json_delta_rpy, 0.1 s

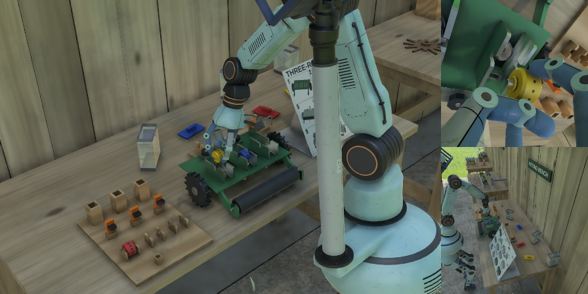R 363 159 146, 0 30 -95, 0 95 30, 39, tips 0 28 103, 23 12 146, -24 13 147. Base. Camera -697 1004 1054, 66 -52 -55, -64 -77 -4

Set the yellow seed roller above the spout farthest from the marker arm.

{"arm": {"position": {"x": 0.3, "y": -1.3, "z": -2.5}, "grip": 0.17}}
